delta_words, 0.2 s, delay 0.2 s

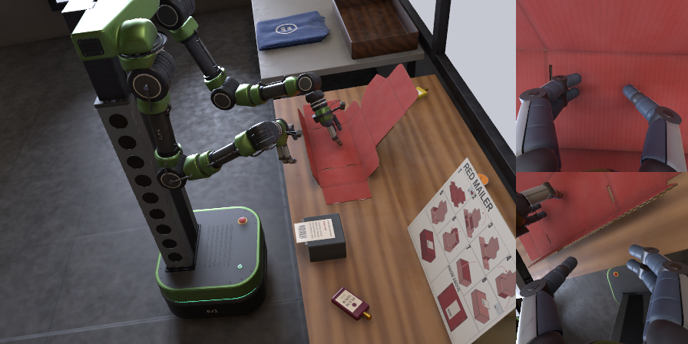R -45 1134 1355, 32 90 31, -24 39 -89, 73, tips 0 -45 146, 12 46 146, -12 44 146. L 126 1213 1498, 39 92 6, 2 5 -100, 62, tips 0 40 145, 12 -37 146, -12 -41 146. Base. Camera 1235, -10 67 74, 99 15 0

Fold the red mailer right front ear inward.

R right 2 down 19 near 103 tipnear 14 ccw 5 tipright 5 close 1t500501500i500498500m500500500 L left 3 down 14 away 3 tipaway 1 tipleft 1 close 15t500490500i500500500m500509500 B500500500
